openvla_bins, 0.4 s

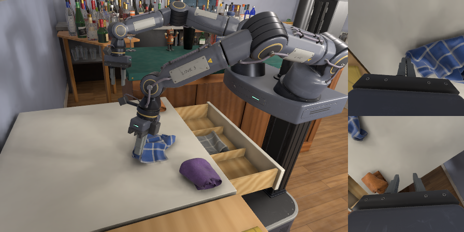R -255 -154 1032, -7 93 35, -98 -13 14, 37. L -114 110 730, -25 90 35, 37 -24 90, 2. Base. Camera 1301, 4 -87 -49

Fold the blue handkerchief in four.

128 128 128 128 128 128 86 121 148 122 126 127 130 7 128 128 128
